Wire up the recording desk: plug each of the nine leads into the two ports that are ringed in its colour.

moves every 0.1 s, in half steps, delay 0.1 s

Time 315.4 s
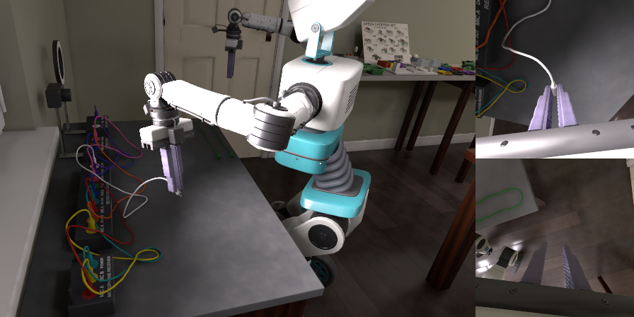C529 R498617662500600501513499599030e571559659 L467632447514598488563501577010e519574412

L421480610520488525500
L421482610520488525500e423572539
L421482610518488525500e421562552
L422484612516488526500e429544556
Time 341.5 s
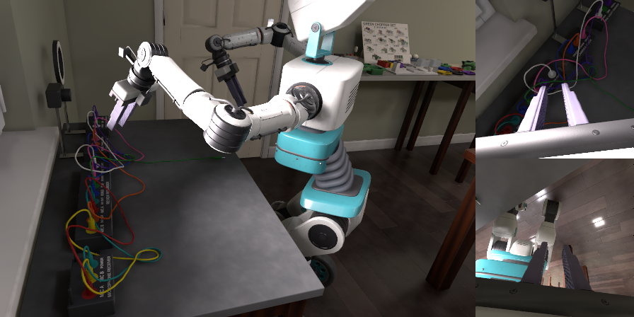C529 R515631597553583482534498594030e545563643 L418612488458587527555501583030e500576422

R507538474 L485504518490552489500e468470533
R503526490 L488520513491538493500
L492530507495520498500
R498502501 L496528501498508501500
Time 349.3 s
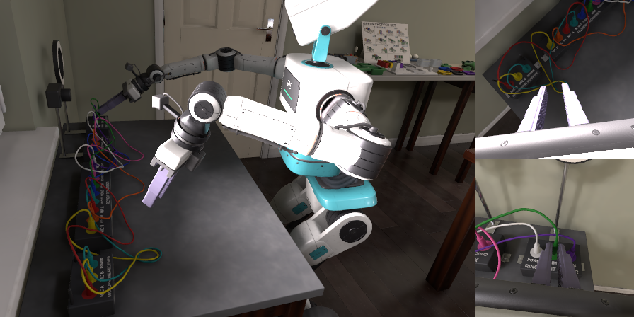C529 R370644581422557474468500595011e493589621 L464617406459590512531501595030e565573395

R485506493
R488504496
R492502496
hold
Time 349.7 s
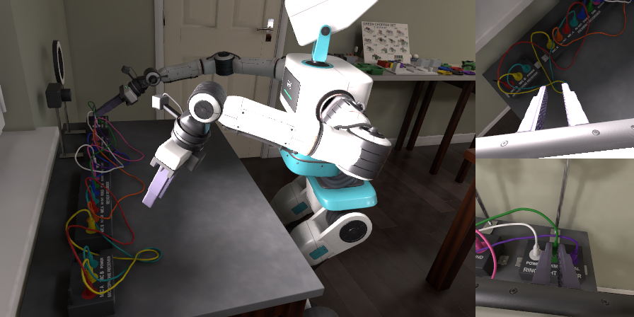C529 R368645580422557474468500595011e491592616 L464617406459590512531501595030e565573395

hold
hold
R497506503
R496512506
R500516504
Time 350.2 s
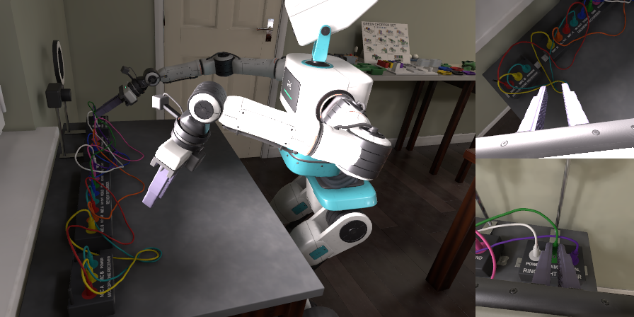C529 R367646580422557474468500595011e491593615 L464617406459590512531501595030e565573395

R501518504
R503526503
R503534503
hold
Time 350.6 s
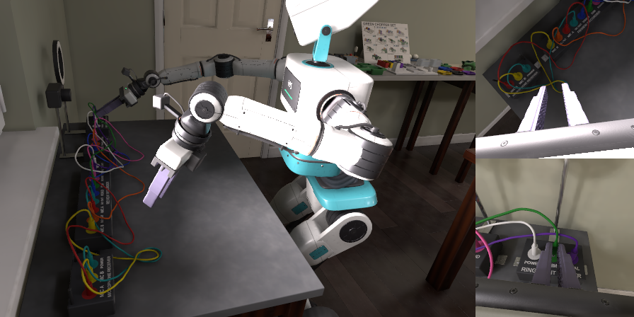C529 R367648580421556474468500595011e491594616 L465617406459590512531501595030e565573395

R503520501
hold
hold
R503540501
R503558503
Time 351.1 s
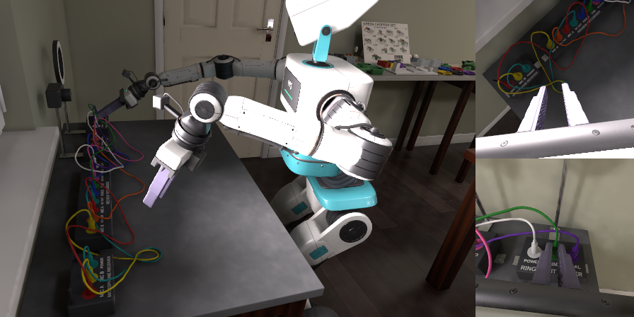C529 R367648580421555474468500595011e491595615 L465617406459590512531501595030e565573395

R505558502
R507556502
R505538502
R503520501
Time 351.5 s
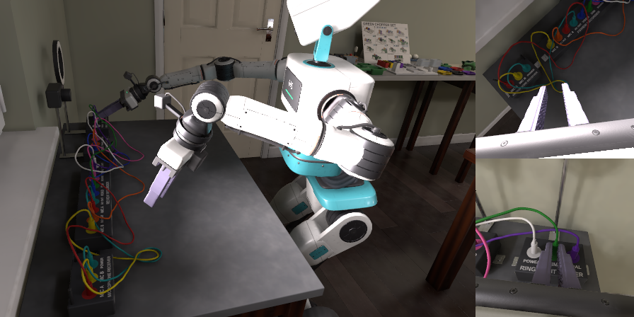C529 R367649580419552473468500595011e492596615 L465617406459590512531501595030e565573395

R503510501
R503506501
R502510499
R500514500
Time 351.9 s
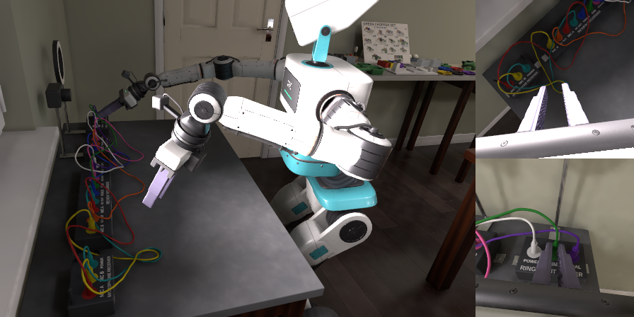C529 R367649580421556474468500595011e491595615 L465617406459590512531501595030e565573395

R500516500
hold
hold
R503530501
R505546502
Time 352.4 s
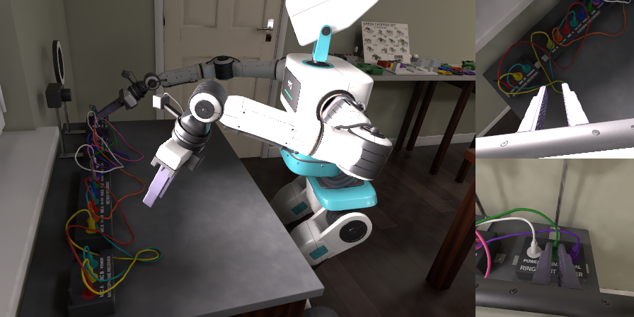C529 R367649580421556474468500595011e491596614 L465617406459590512531501595030e565573395

R507558502
R508570504
R510562503
R510558503
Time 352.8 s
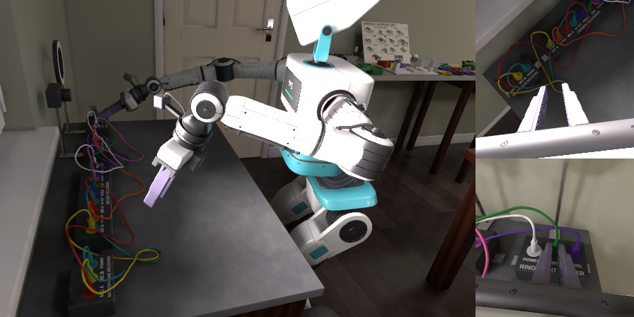C529 R367650580419552473468500595011e492598615 L465616406459590512531501595030e565573395

R507536502
R505514502
R503502501
R503494501
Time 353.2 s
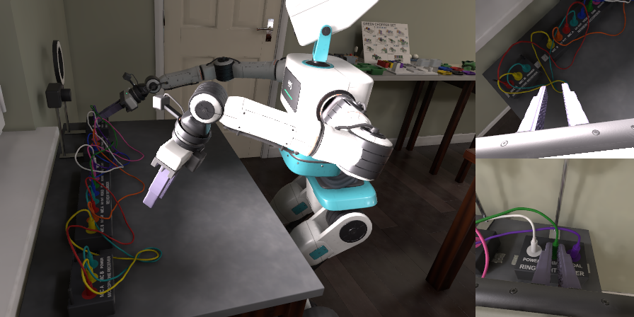C529 R367650580421555474468500595011e491596615 L465617406459590512531501595030e565573395

R503498501
R501502502
R501504502
hold
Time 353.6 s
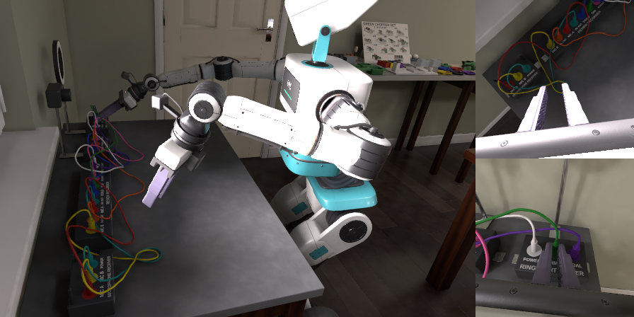C529 R367650580422557474468500595011e491596614 L465617406459590512531501595030e565573395

hold
R503496501
R503490501
hold
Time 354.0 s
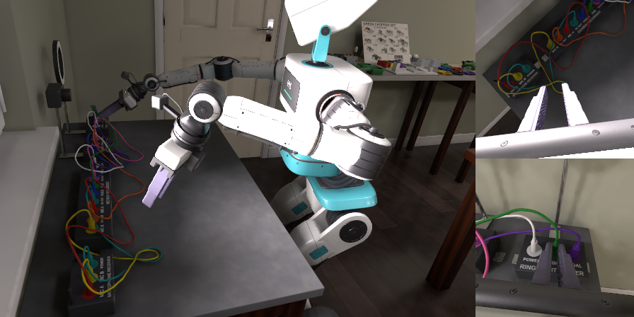C529 R367650580422557474468500595011e491595614 L464617406459590512531501595030e565573395

hold
R501500502
R503510501
R501508502
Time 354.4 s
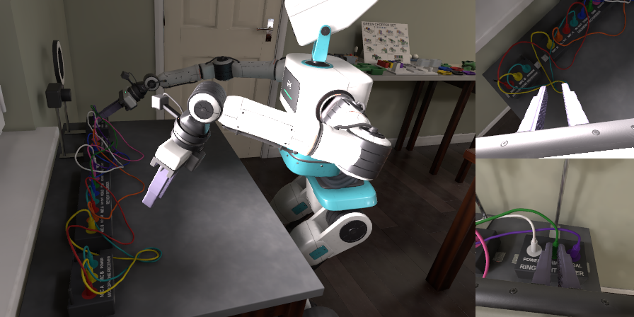C529 R367650580422556474468500595011e491596614 L465617406459590512531501595030e565573395

R501506502
hold
hold
R501504502501500497510
hold
